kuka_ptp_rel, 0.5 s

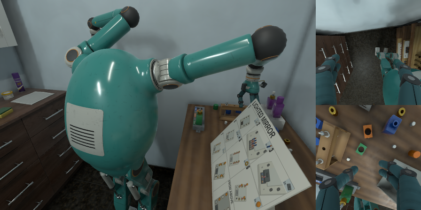R joints 69 120 -77 109 109 -68 145, 305 -549 155, 0 0 -100, -78 -63 0, 47, tips 0 -33 145, 12 32 146, -12 32 147. L joints 154 -9 115 132 -127 -82 7, 283 330 319, 0 0 -100, 0 -100 0, 126, tips 0 75 145, 12 -74 147, -12 -74 147. Torso joints 467. Base. Camera -564 -470 559, 81 38 -45, 42 -91 -3

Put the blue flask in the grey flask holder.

R: PTP_REL {A1 -4.38, A2 -5.54, A3 -3.49, A4 -25.13, A5 7.36, A6 -0.40, A7 -1.59}
